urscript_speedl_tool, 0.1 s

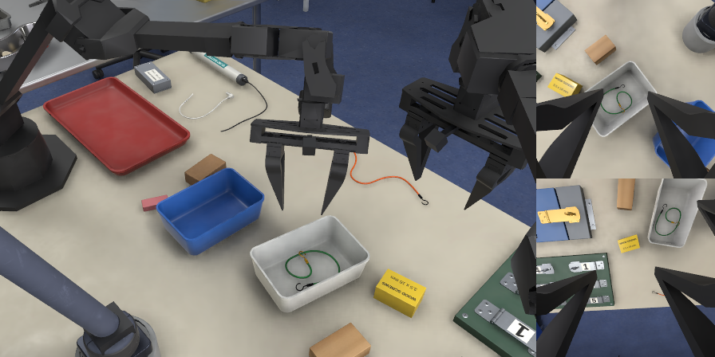R 212 411 449, -2 100 -2, -67 0 74, 66. L 50 484 491, -7 90 -44, -99 0 16, 50. Camera 635, 0 67 74, 100 -1 0

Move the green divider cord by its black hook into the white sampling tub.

halt
